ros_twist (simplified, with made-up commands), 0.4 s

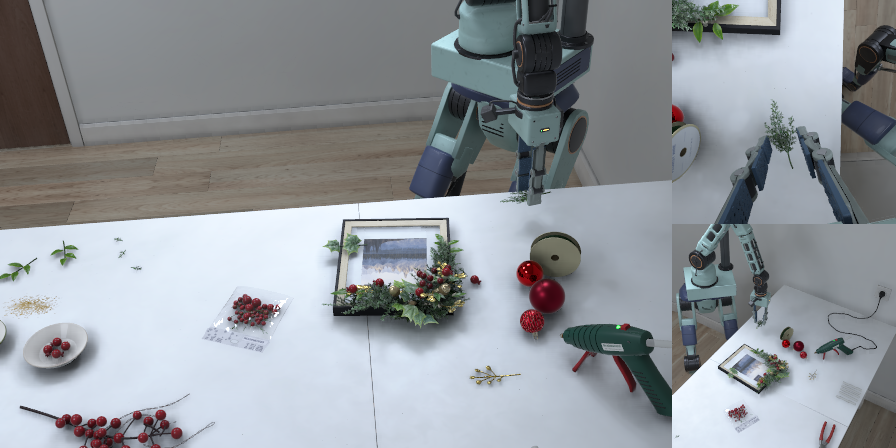R 264 264 829, 0 0 -100, -55 -84 0, 39. Camera 1458 988 1757, -55 -59 -59, -69 72 -7

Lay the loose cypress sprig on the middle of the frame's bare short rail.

twist: {linear: {x: 0.147, y: -0.158, z: 0.001}, angular: {x: 0.00, y: -0.01, z: 0.72}}
gripper: {position: 0.035}
